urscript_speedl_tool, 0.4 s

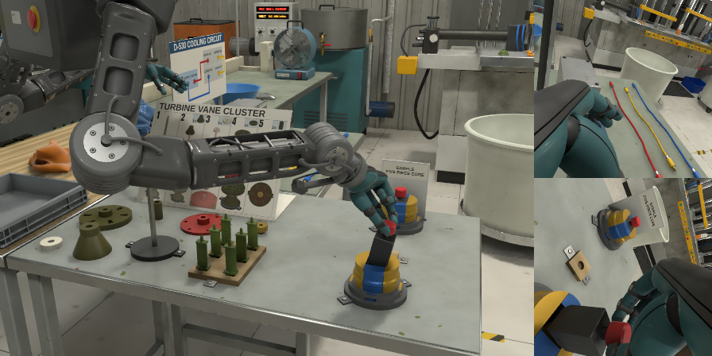R 222 428 914, 52 83 -20, 35 1 94, 20, tips 15 28 124, 23 64 125, 4 63 125, -10 43 56. L -290 293 1632, 73 61 -32, -41 1 -91, 96, tips 15 12 123, 21 -106 124, 4 -106 125, -13 -107 122. Camera 580, 0 34 94, 100 1 0

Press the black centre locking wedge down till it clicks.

speedl(in_tool([0.023, 0.002, -0.004, 0.01, -0.22, -0.05]), a=5) # right
rq_move(241) # right
set_thumb([0.000, 0.000, 0.000]) # right
set_index([0.000, 0.000, 0.000]) # right
set_middle([0.000, 0.000, 0.000]) # right
set_ring([0.000, 0.000, 0.000]) # right
speedl(in_tool([0.000, 0.000, 0.000, 0.00, 0.00, 0.00]), a=5) # left
rq_move(0) # left
set_thumb([0.000, 0.000, 0.000]) # left
set_index([0.000, 0.000, 0.000]) # left
set_middle([0.000, 0.000, 0.000]) # left
set_ring([0.000, 0.000, 0.000]) # left
